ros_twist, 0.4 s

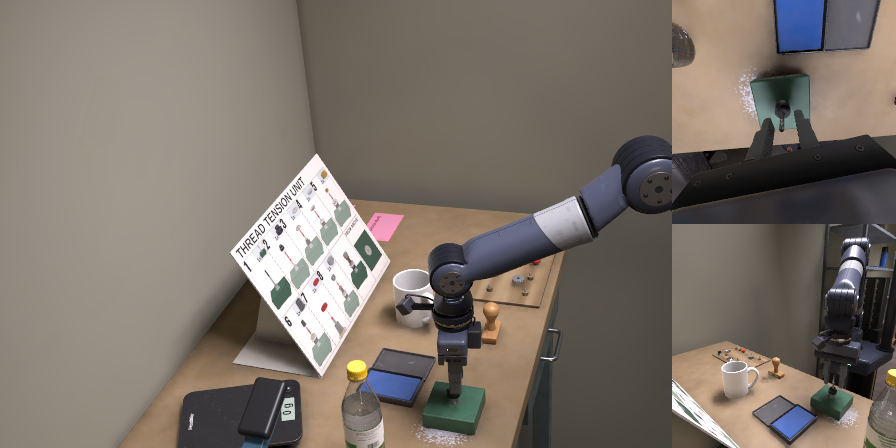R 533 253 81, -1 0 -100, 34 -94 -1, 32. Camera 19 1376 1103, 47 -73 -49, -87 -49 -10

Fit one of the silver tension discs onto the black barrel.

twist: {linear: {x: 0.024, y: -0.096, z: 0.117}, angular: {x: -0.01, y: 0.00, z: 0.00}}
gripper: {position: 0.043}
